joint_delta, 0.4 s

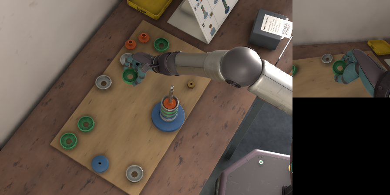R joints 8 66 -19 82 -38 -18 93, 702 -198 90, 39 31 -87, 63 -77 0, 35, tips 15 12 125, 15 81 125, 6 44 65, -10 41 57, -21 41 52. Torso joints 786. Camera 515 514 1500, 7 -41 -91, -98 -20 1

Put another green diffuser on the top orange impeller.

R467318504654460536508486t500512499i501488499m500501498r499501499l500500500
